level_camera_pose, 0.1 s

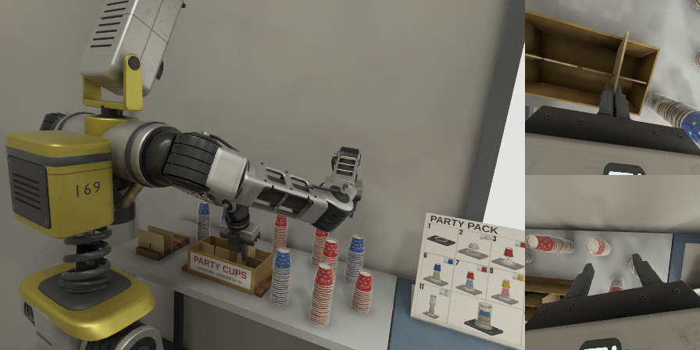R 272 332 1004, 7 92 40, 98 0 -18, 69. L -28 460 907, 14 95 29, 90 0 -43, 2. Base. Camera 555, 2 22 98, 100 -7 0
R568583501507592540598500482069 L493615477514595529590500457002 B500500500

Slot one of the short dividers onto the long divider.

L493620477514595529590500457000
